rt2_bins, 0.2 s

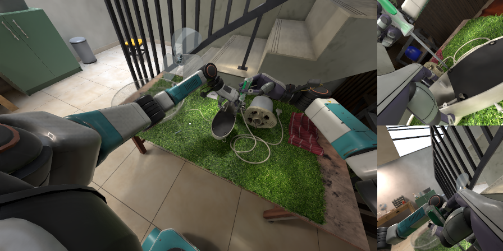R 628 93 270, -65 72 -23, 68 69 25, 9, tips 17 33 121, 22 60 122, 4 55 120, -12 55 118, -27 56 107. L 697 130 94, 20 -15 -97, -13 97 -18, 71, tips 15 -7 122, 20 -96 121, 4 -89 123, -13 -87 119, -28 -88 105. Camera 174 42 544, 53 35 -77, 55 -84 0

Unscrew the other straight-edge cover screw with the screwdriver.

0 127 127 130 125 128 142 255 128 128 128 128 128 128 128 128 128 128 128 128 128 128 128 128 128 128 128 128 128 102 128 128 128 128 128 128 128 128 128 128 128 128 128 128 128
